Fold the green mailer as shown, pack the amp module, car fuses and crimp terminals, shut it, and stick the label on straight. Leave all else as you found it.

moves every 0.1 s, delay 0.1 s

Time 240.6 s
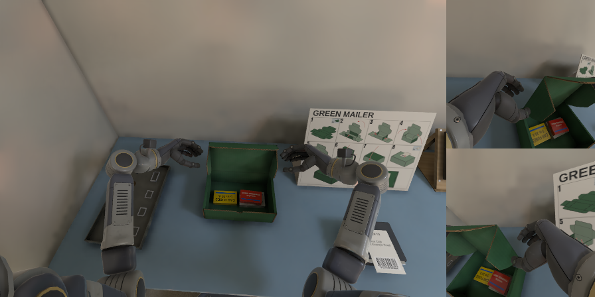C549 R554637351417556507507498600040t515519624i521574625m504574625r487575622l473577609e557633258 L480637356583556496493502400041t515482624i521426626m504425626r488425622l473423609e446634259

hold
hold
R498506481506503500500t500502500r500498500l500498500 L499498477t500505500i500495500m500495500r500496500l500495500
R496513464513506499500t501507499i500498500m500499500 L498496455
R495514460516507499500t500502500i500500501m499500500 L499495447
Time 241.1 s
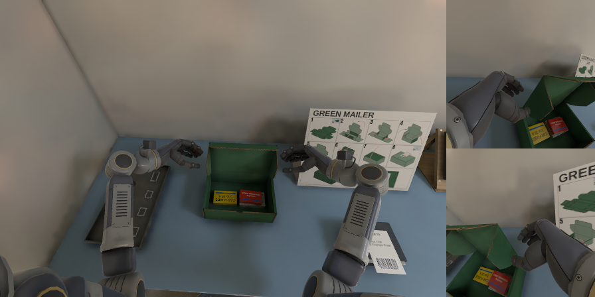C549 R553638348418556510509494599039t515520624i521574625m504575625r487574622l473577609e556634252 L480636352583556496493502400042t515481624i521425626m504424626r488424622l473422609e447635255

R495513468516507500500t500506499i500497500m500498500 L500494450501500501500
R495513481516506501500t500501500i500499500m500499500 L501495462502500504500r500499500
R494513491516506501500t500498500m500498500 L503495475504499508500
R493514496516506501500 L506494482506497512500
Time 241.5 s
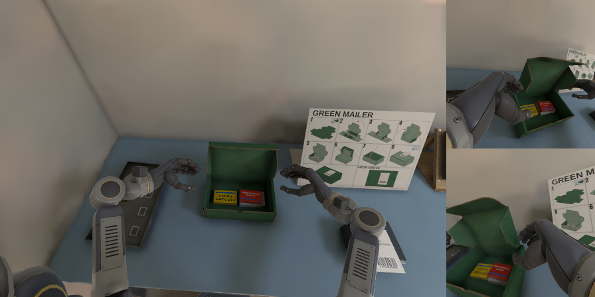C549 R551644337420551532519470594032t515525624i521572625m504573625r487573622l473575609e551635230 L479634333581558498494504400050t515485624i521421626m504421626r488421622l473418609e451635238

R493513496515505501500 L507493483507496514500
R495515496510503501500 L508492484508496515500
R498516497505502500500 L510492486508496515500
R499515499 L512492489508496515500
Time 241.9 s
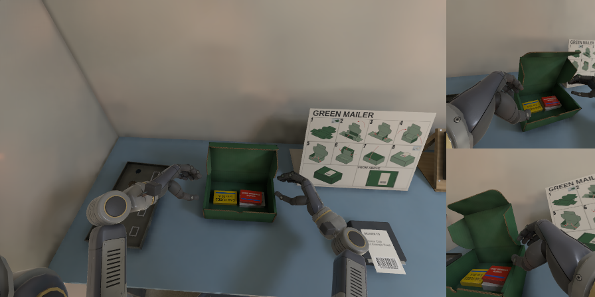C549 R549650335423542547526452584035t515522624i521572625m504572625r487573622l473575609e550634221 L482632325568573509498514401050t515486624i521421626m504421626r488420622l473418609e453633226

R499512500 L514491491508497515500
R498509500t496497501 L519488495507497514500
Rt493494501 L525484498506497513500
R498504501t491492502 L532476502504498512500
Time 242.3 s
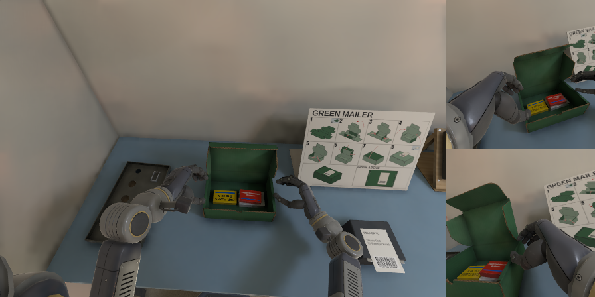C549 R549654336423541549527451583030t522527623i521572625m504572625r487573622l473575609e550634222 L488628323549585521499525403050t515486624i521421626m504421626r488420622l473418609e450632221

Rt489490502 L537470504503499511500
Rt488489502 L539468507503498510500
Rt486488501 L538468508503498510500
Rt485487501 L534467511503498511500
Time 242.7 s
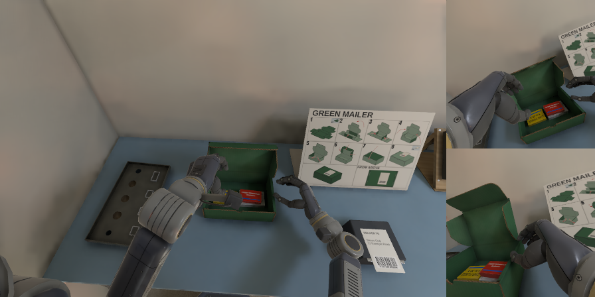C549 R549654335423540549527451583030t521527624i521572625m504572625r487573622l473575609e550634222 L503616324533590528496530405050t515486624i521421626m504421626r488420622l473418609e447636248

Rt484487500 L529469517502498511500
Rt483486500 L520477530496499507500
Rt482485500 L511486542489500503500
Rt482484500 L506494549487501501500
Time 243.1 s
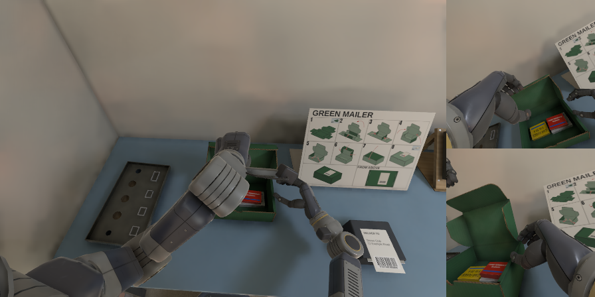C549 R549653336423540549527451583031t520526624i521572625m504572625r487573622l473575609e549634222 L516604332519594529495530405050t515486624i521421626m504421626r488420622l473418609e458626281

Rt481484499 L505499552488501500500
Rt480483499 L504503552489500499500
Rt479483499 L504507547489500500500
Rt479482499 L502515528489500500500
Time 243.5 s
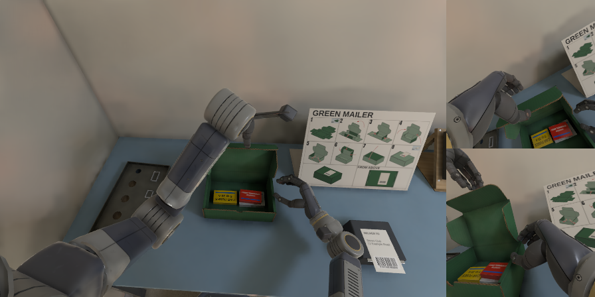C549 R549653336422540549527451583032t519525624i521572625m504572625r487573622l473575609e550634222 L519603353517598510494511401050t515486624i521421626m504421626r488420622l473418609e464615296

Rt478482498 L500521508490500500500
Rt477482498 L498520495493500500500
Rt477481498 L498515489496500500500
Rt476481498 L499511487497500500500
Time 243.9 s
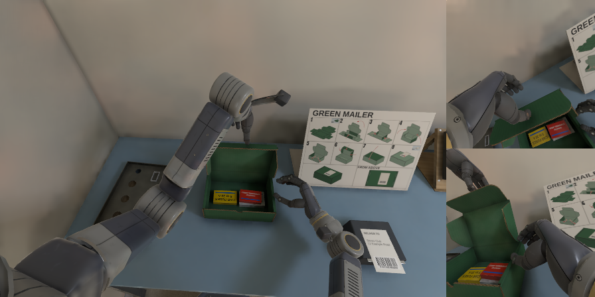C549 R549653336422540549527451583033t518524624i521572625m504572625r487573622l473575609e550634222 L520610358517598495494496400050t515486624i521421626m504420626r488420622l473418609e465612298

L499510486498500500500
Rt476480497 L499510485498500500500
Rt476480497 L499509486498500500500
Rt475479497 L499508485498500500500
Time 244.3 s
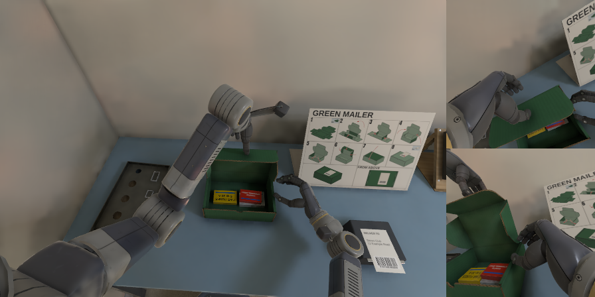C549 R549652336422540549527451583033t517524624i521572625m504572625r487573622l473575609e550634222 L519615352517598491494492400050t515486624i521421626m504420626r488420622l473418609e464616294

L499509484498500500500
L499512481498500500500
Rt475479496 L499515479498500500500
L499517478
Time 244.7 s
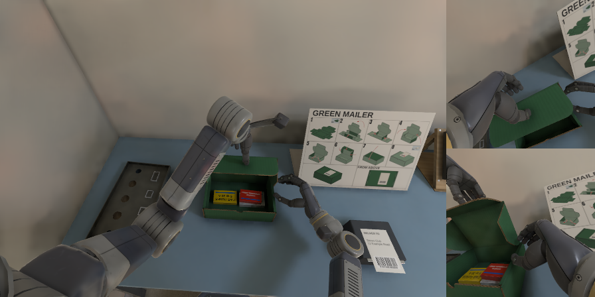C549 R549652336422540549527451583034t516523624i521572625m504572625r487573622l473575609e550634222 L519619345517598488494489401049t515485624i521421626m504420626r488420622l473418609e463620290

L499519478t500502500
L499520478504500500500
R499511500499500498500t476480497 L499519479509500500500
L499518483512500500500
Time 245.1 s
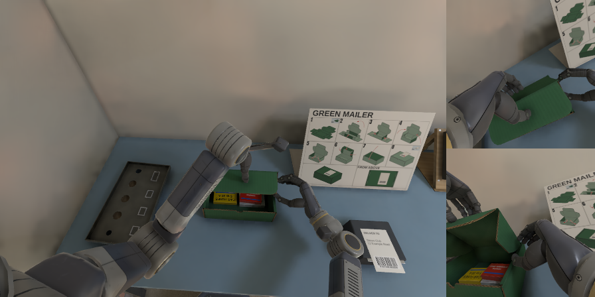C549 R549652336422540549527451583034t515523623i521572625m504572625r487573622l473575609e550634222 L518627335517598490494491401050t515486624i521421626m504420626r488420622l473418609e460626280

L499517487514500499500
L499516490515500499500
L500514493514500499500
Rt477479496 L500509497509500500500t499499500
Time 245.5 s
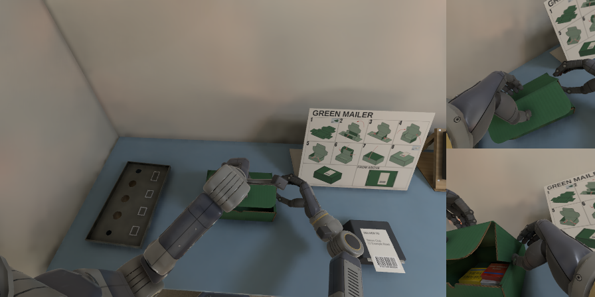C549 R549652336422539549527451583033t515524624i521572625m504572625r487573622l473575609e550634223 L518634329518598510494511401052t515487624i521421626m504420626r488420622l473418609e453634264

hold
Rt478479497 Lt499498500
R500511500
Rt478481497 Lt499497500
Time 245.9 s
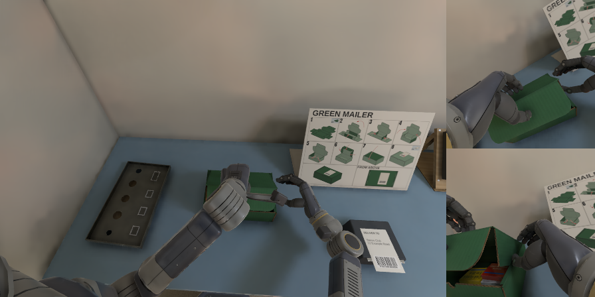C549 R549652336422539549527451583034t515523623i521572625m504572625r487573622l473575609e550634223 L518636328518597517494519402052t515488624i521421626m504420626r488420622l473418609e451635258

Rt478481497
Rt478481497 Lt499496500
hold
Rt478482497 Lt499496500
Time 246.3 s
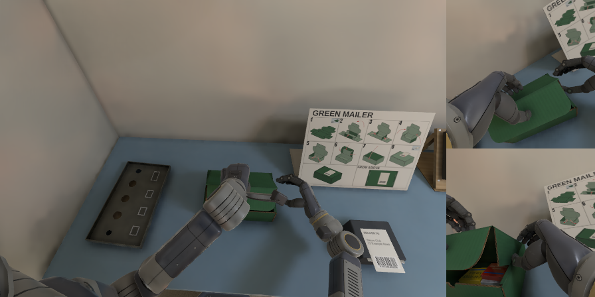C549 R549652336422540549527451583034t516523623i521572625m504572625r487573622l473575609e550634223 L518636328518597517494518402052t515487624i521421626m504420626r488420622l473418609e451635258

hold
hold
Rt478483497
Rt479484497
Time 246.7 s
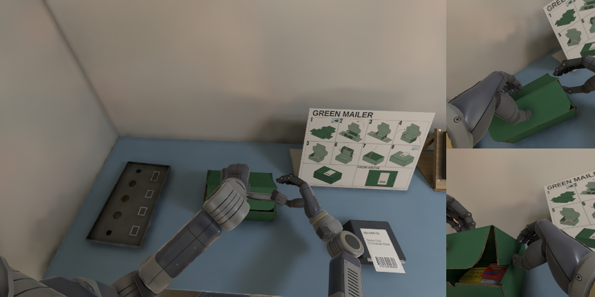C549 R549652336422540549527451583034t514523623i521572625m504572625r487573622l473575609e550634223 L518636328518597517494518402050t515486624i521421626m504420626r488420622l473418609e451635258

Rt478484497 Lt499497500
Rt479484498
Rt481484498
hold
Rt482483499 L501504502501500500500
Rt482483499 L501511502503500499500
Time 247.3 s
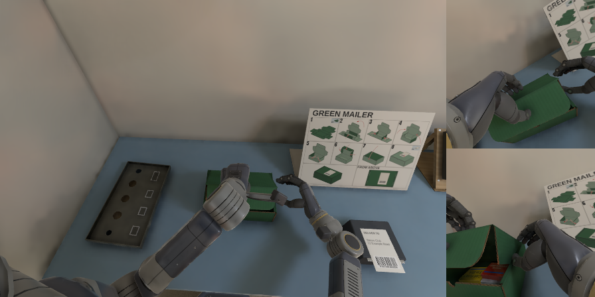C549 R549653336422540549527451583033t515524622i521572625m504572625r487573622l473575609e550634223 L518636328518597517494519402050t515486625i521421626m504420626r488420622l473418609e451635258

L501516503505500499500t499497500
Rt483483499 L501518504505500500500
L500518503505500500500
L500517501507500500500
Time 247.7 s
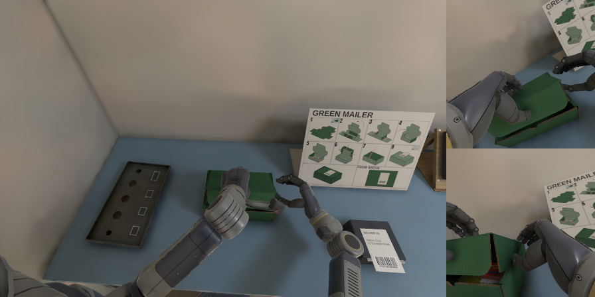C549 R549653336422540549527451583033t515524623i521572625m504572625r487573622l473575609e550634223 L518642329519595523494525403052t514487625i521421626m504420626r488420622l473418609e449636253

Rt483483500 L500517498510499499500
L499517495512499499500t500494500
R499503500 L499514491510500499500
R501491500t482482499 L500508488t500493499
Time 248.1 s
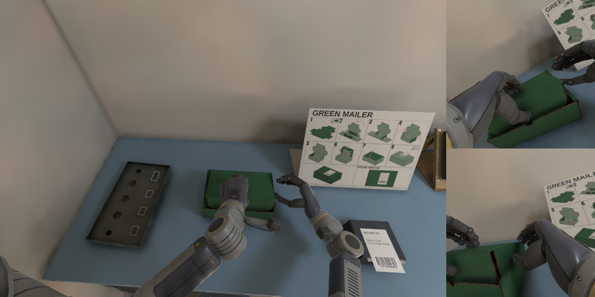C549 R549653336422540549527451583033t515524623i521572625m504572625r487573622l473575609e550634223 L518648327519591536495538408052t514487625i521421626m504420626r488420622l473418609e445636242

R504482499500500498500t496497501i500496500m500496500r500495500l500496500 L500504486502500500500
R507480497501501497500t506505500 L500505483
R514481492503504494500t512514501i500496500m500496500l500496500 L500510482502501500500t500501500m500504499
R524486483505507490500t507506500 L499515486503501500500t501504501
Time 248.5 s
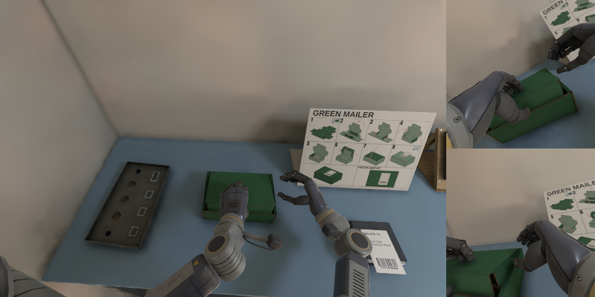C549 R551646334425543550526450582034t510519624i521569625m504569625r487568622l473572609e549634220 L517650320520590540495541409047t514481624i521421626m504417626r488420622l473418609e442635234

R532490476505508487500t503502500 L499517490502500500500m499505499
R538492472505507487500t501503499i500499500 L500517495m499505499
R540494471505507488500t501508498i500496499m500498499 L500513498t500501500m499505499
R540495470505507489500t500501500i501500500m500500501 L500506499m500505499
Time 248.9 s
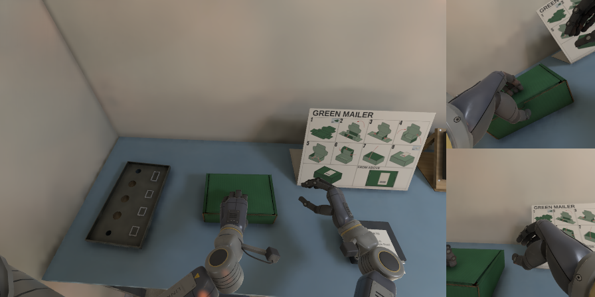C549 R567642325440552562525439575027t515525624i521567625m504567625r487568622l473570609e546632215 L517657318520588542494544410050t515485625i521421626m504420625r488420622l473418609e440634229

R540495470505507489500t500504500i500498500m500499500 L498496498t500495500i500505500m500508500r500508500l500507500
R541494470505507488500t499498502i500502501m500501501 L495482497m501510501r500510500l500510500
R541493470505508488500t500499501 L491475499498503501500i500505500m500504501r500505500l500504500
R540493470505509487500m500501500 L487480502495508505500t500495500i500506500m500504500r500504500l500504500
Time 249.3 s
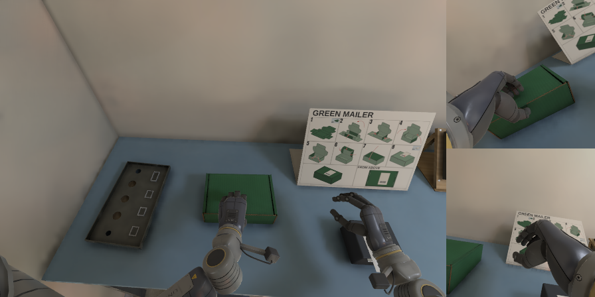C549 R586639312458556572521429567023t515528624i521566625m504567625r487568622l473570609e542631215 L516653317520589541494543410040t515482625i521425626m504428625r488428622l473426609e439633228

R540494471505509486500e500504511 L482487505492511507500
R540494472505508486500e504505516 L476490507491513507500t500499500i500501500m500501500
R540493472506508487500e507507524 L471491509492514508500t500495499i500503500m500502500
R540493471506509487500e510507532 L467493510492514508500t500498500i500501500m501500500
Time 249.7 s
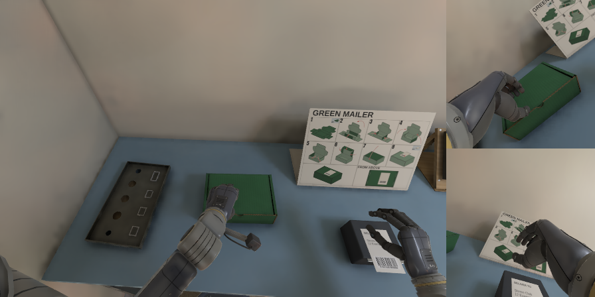C549 R605636299480556580514420559025t515527625i521567626m504567625r487568622l473570609e542633221 L507647319516595527474531408033t515478625i521429626m504430625r488430622l473428609e440633227

R540494471505509486500 L464494511491514508500
R540494472505509486500 L462494510491514508500m500499500
R532495477504507489500 L461494509491514507500
R516497488 L460493509492514507500
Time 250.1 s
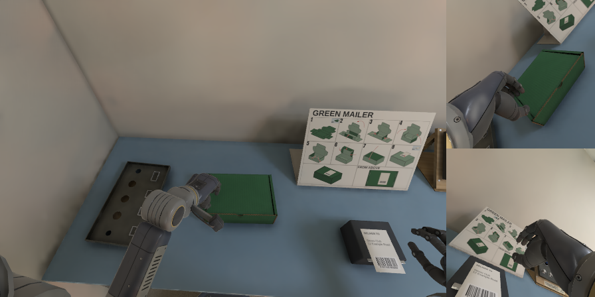C549 R624633287503551586504414550025t515527625i521567626m504567625r487568622l473570609e549636238 L490645324509599512453514413031t515476625i521431626m504431625r488430622l473428609e445634232

R503499497 L459493507493511507500
R499500499500500500500 L458492504496505505500
R498499499 L456491502499498502500
L454490501503492499500
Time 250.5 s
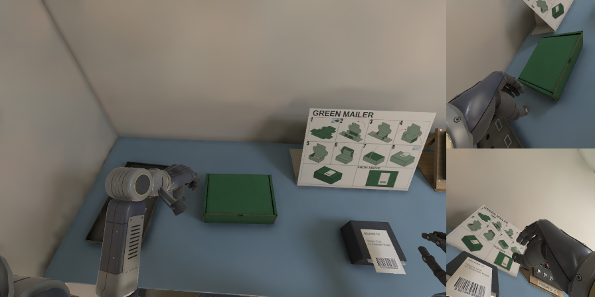C549 R626633285505550586503413550025t515527625i521567626m504567625r487568622l473570609e554635245 L472642326502600503442503418031t515476625i521431626m504430625r488430622l473428609e449636243

L453489500505488497500
L451489500506487497500
L450489500506488498500
L450488499505488498500
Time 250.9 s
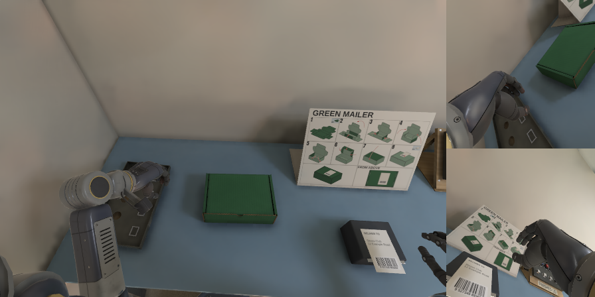C549 R626633285505550586503413550025t515527625i521567626m504567625r487568622l473570609e553635245 L451637327505599511458512410031t515476625i521431626m504430625r488430622l473428609e450636242

L460490498504490498500
L480496498502495499500
hold
L500500499500500500500
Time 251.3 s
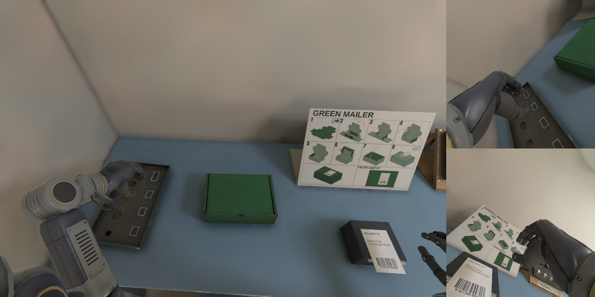C549 R626633285505550586503413550025t515527625i521567626m504567625r487568622l473570609e554635245 L437634327506598517468517407031t515476625i521431626m504430625r488430622l473428609e451636244

hold
hold
B497500500
B485500500
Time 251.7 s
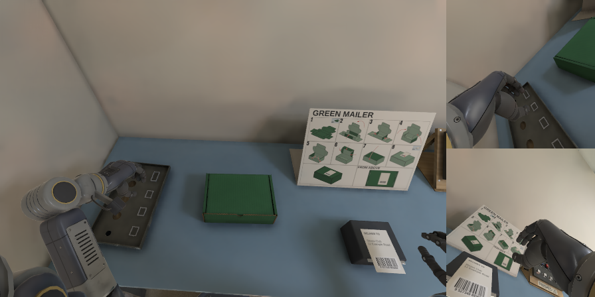C549 R626633285505550586503413550025t515527625i521567626m504567625r487568622l473570609e553635245 L437634327506598516468517407031t515476625i521431626m504430625r488430622l473428609e451636244

L500499498 B469500500
B457500500
B451500500
B452500500
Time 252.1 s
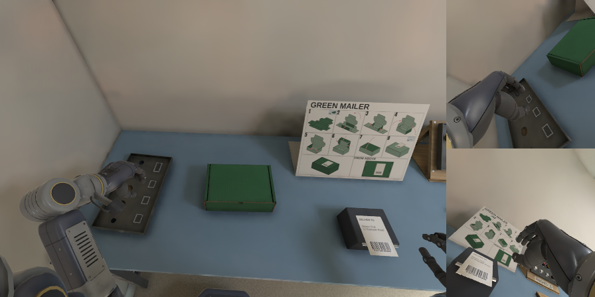C549 R626633284505550586503413550025t515527625i521567626m504567625r487568622l473570609e554635247 L437633326506598516468517407031t515476625i521431626m504430625r488430622l473428609e451636245

B462500500
B478500500
hold
hold
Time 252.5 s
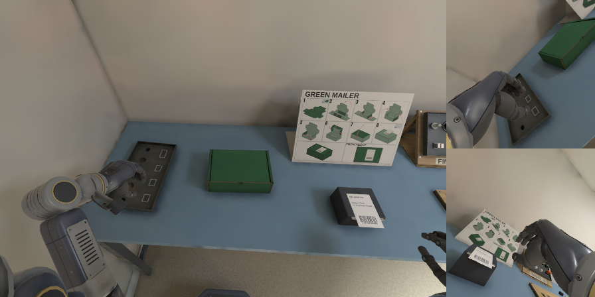C549 R626633286505549587503413549025t515527625i521567626m504567625r487568622l473570609e554636248 L437633329506598517468518407031t515476625i521431626m504430625r488430622l473428609e451636247

R500501504
hold
hold
hold
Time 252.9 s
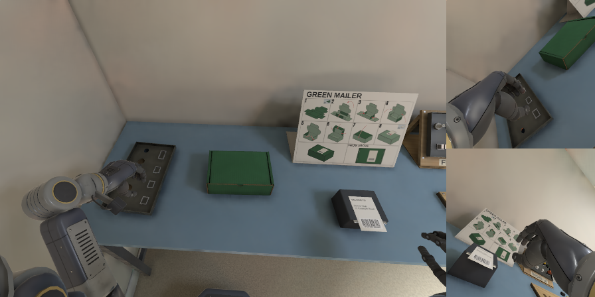C549 R626633285505550586503414550025t515527625i521567626m504567625r487568622l473570609e553635244 L437634327506599516468517407031t515476625i521431626m504430625r488430622l473428609e451636243

hold
hold
hold
hold
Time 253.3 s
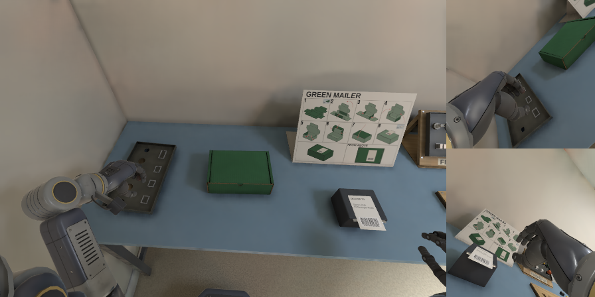C549 R626633285505550586503413550025t515527625i521567626m504567625r487568622l473570609e553635245 L437634327506598516468517407031t515476625i521431626m504430625r488430622l473428609e451636244

R486517500
R473534502
R472539503
R478538506
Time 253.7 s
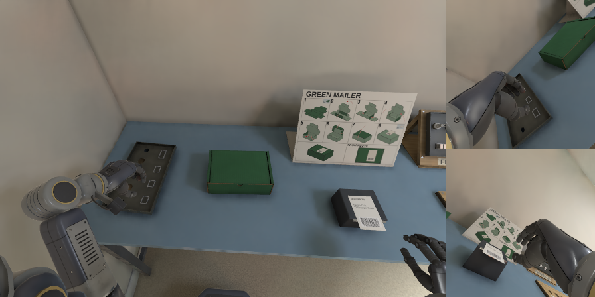C549 R619643286505550586503414550025t515527625i521567626m504567625r487568622l473570609e545635232 L437634327506598516468517407031t515476625i521431626m504430625r488430622l473428609e451636244

R489534519
R498527531t500505500i500495500m500496500r500495500l500496500
R502516532i500494500m500495500l500495500
R501507525t500506500i500494500m500495500r500494500l500495500
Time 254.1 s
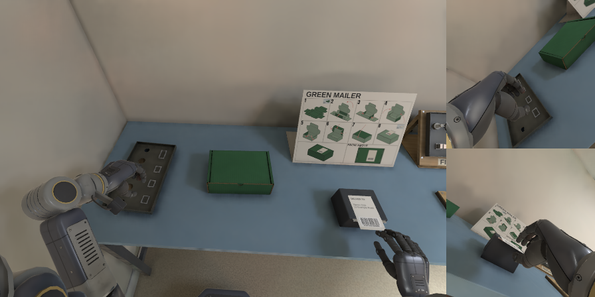C549 R615656296505550587503413550021t515529625i521565626m504566625r487565622l472568610e543634226 L437634327506598516468517407031t515476625i521431626m504430625r488430622l473428609e451636244

R500502516t500505500i500494500m500495500r500494500l500494500
R500500509t500505500i500494500m500495500r500494500l500494500
Rt500505500i500494500m500495500r500494500l500494500
R500499500t500505500i500493500m500495500r500494500l500494500
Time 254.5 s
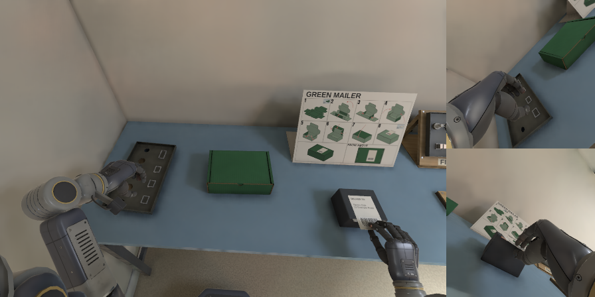C549 R615658303505550586503413550008t515535625i521557626m504559625r487558622l472561610e545635228 L437634327506598516468517407031t515476625i521431626m504430625r488430622l473428609e451636244

Rt500505500i500498500m500495500r500494500l500494500
R500500499t500506500i500500499m500495500l500495500
Rt500503499i500497499m500499500r500496499l500495500
R500499500t500509496i499491497m500498498l500495500
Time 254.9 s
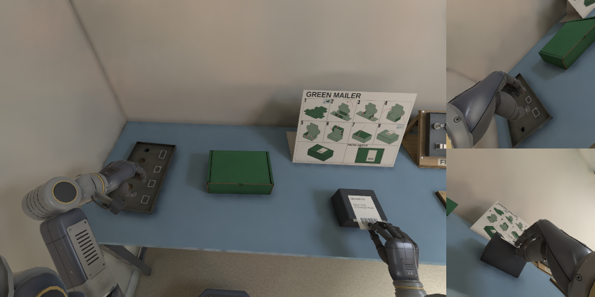C549 R615657303505550587503413550002t515538626i521556626m504555626r487553622l472554610e545635228 L437634328506598516468517407031t515476625i521431626m504430625r488430622l473428609e451636244

R500492499t501516494i499487496m501496497
R500484498t502520492i499487495m501495497r501497499
R500477496497500500500t502518493i499488496r501496498
R500470494494500501500m500497499
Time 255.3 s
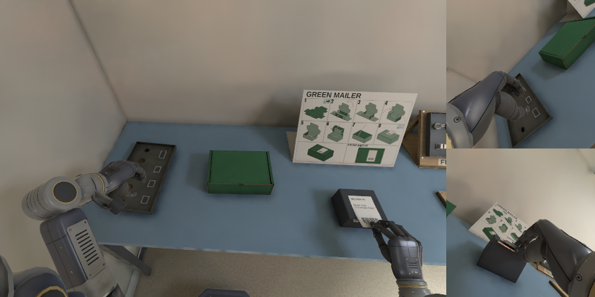C549 R615653303505551586503414551000t515542624i521553626m504554624r487551622l472550610e544634227 L437634327506598516468517407031t515476625i521431626m504430625r488430622l473428609e451636243

R499464495490500501500t502514494m500496498r500498499
R499458496488500500500i499488495
R500452495487500500500
R500452495488500501500
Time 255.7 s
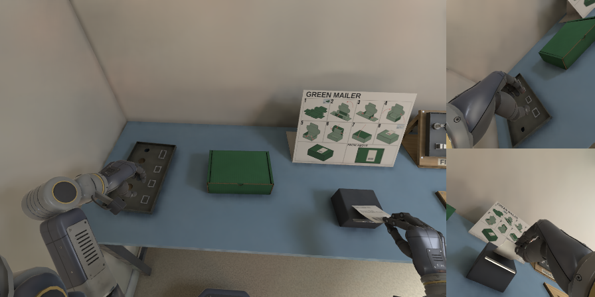C549 R615637301505564577503423564000t515542624i522552626m504554625r488548620l472550610e543634224 L437634328506598516468517407031t515476625i521431626m504430625r488430622l473428609e451636244

R500470497493500501500
hold
hold
hold
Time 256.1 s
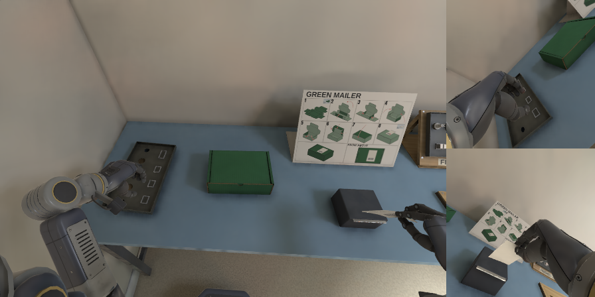C549 R615626299504571571504429571000t515542624i522552626m504554625r487548620l472550610e546635230 L437634327506598516468517407031t515476625i521431626m504430625r488430622l473428609e451636243

R486498516498500500500 L508501505500504500500t500496500i500504500m500504500r500504500l500504500
R473496535496500500500 L516503512500509500500t500494499i500503500m500501500
R468496542495500500500 L518503515500511500500t500496500i500503500m500503500
R467496542495500500500 L518503515500511500500t500495499i500503499
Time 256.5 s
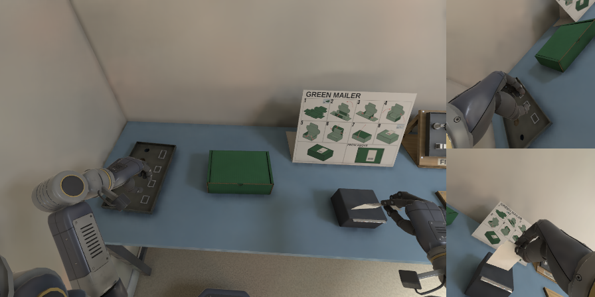C549 R608626309504574567504432574000t515542624i522552626m504554625r487548620l472550610e545634225 L442635331507599516460517410024t516472624i521434626m504432625r488434622l473432609e450636246

R467496540495499500500 L519503514500511500500t500490497i500506498m500504499
R466496539495499500500 L519503514501510500500t499501500i501500500m500501500
R465496539495500500500 L518503514501510500500i500498501
R464497537494500500500 L518503514500511500500i500497501
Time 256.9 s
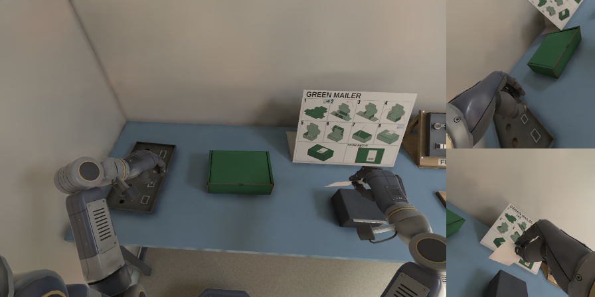C549 R593625327503579561503439579000t515542624i522552626m504554625r487548620l472550610e548634223 L451636338509598515446517418017t515468623i521437625m504435625r488434622l473432609e449635252

R463497535494500500500 L518503514500511499500
R463497533494500500500 L519503514500510499500
R463498529494499501500 L518503514500510500500
R463499525494499501500t503514495 L518503514501511500500
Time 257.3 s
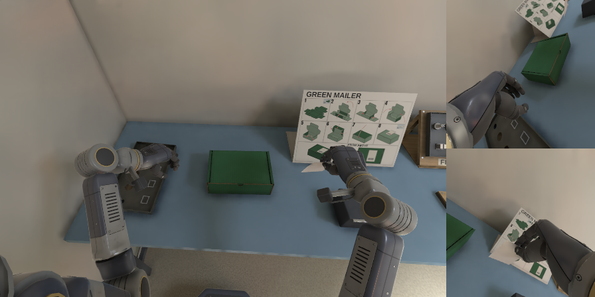C549 R577624343502585553503447585000t515542624i522552626m504554625r487548620l472550610e552635232 L459638344512599512433517427022t514471624i521435625m504435625r488434622l473432609e449634259

R463499521494500500500 L519503514501511500500
R463498516494500500500 L519503514500510500500
R463499511498500500500 L518503514500510500500
R464501506504500500500 L518503514501510500500
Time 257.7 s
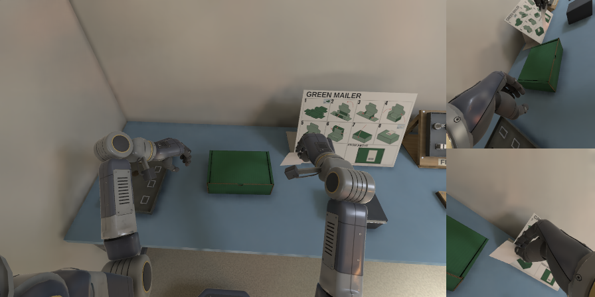C549 R560624351501589545503455589000t515542624i522552626m504554625r487548620l472550610e552636242 L467640351514599510422517440022t514472624i521435625m504435625r488434622l473432609e448632267

R465503502511500500500 L519502513501510500500
R466505501516500499500 L519502513500511500500
R468507500517500499500 L518503514500510500500
R469508500517500500500 L518503514500510499500
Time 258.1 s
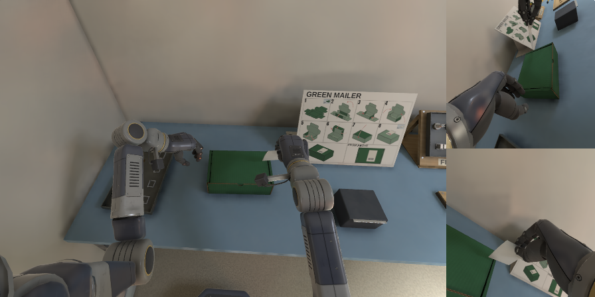C549 R545625354503580560503440580000t515542624i522552626m504554625r487548620l472550610e554636235 L476641357515599508413517453022t514472624i521435625m504435625r488434622l473432609e449629275

R471509501515500500500 L516502512501509499500
R473509501513500500500 L512501509501507500500
R475509500511500500500 L511502508500506500500
R478511500511500500500 L511501508500506500500
